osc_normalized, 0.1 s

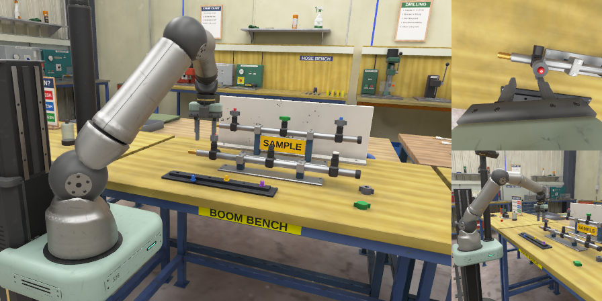R 105 526 118, 0 0 -100, 97 24 0, 45. Base. Camera 559 -528 372, -32 91 -25, 94 34 4

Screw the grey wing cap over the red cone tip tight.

[-0.047, 0.038, -0.001, 0.000, 0.000, 0.000, 0.18, 0.000, 0.000, 0.000]
